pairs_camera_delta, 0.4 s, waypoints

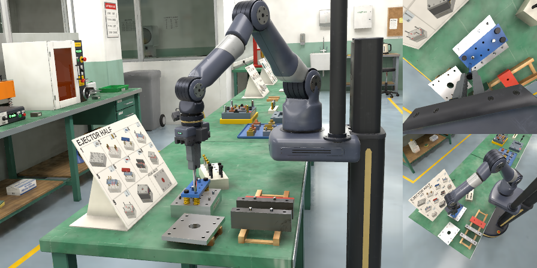R -21 91 1350, 5 98 21, 60 -20 77, 15. Base. Camera 531, -5 -98 -21

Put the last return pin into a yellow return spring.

position x=+1 y=+7 z=+1 grip=-15 | base forward=+0 left=+0 turn_left=+0.0
